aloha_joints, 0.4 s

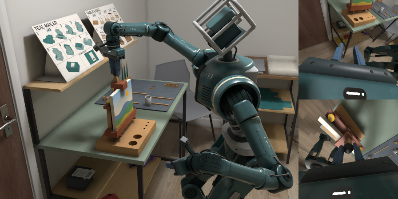R joints 126 21 -110 65 -58 99 1, 527 -141 362, -1 0 -100, 64 -76 0, 29. L joints -26 40 50 120 -70 90 123, 312 357 167, 44 -76 -48, -87 -50 -1, 32. Torso joints 371. Base. Camera 441 1317 835, -5 -92 -39, -100 6 -3
[-0.460, 0.698, 0.870, 2.089, -1.216, 1.567, 2.138, 0.29, 2.191, 0.362, -1.916, 1.135, -1.007, 1.734, 0.016, 0.27, 0.371, 0.000, 0.000, 0.000]

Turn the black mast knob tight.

[-0.459, 0.699, 0.869, 2.088, -1.217, 1.567, 2.138, 0.29, 2.246, 0.344, -2.022, 1.146, -0.929, 1.675, 0.620, 0.00, 0.371, 0.000, 0.000, 0.000]
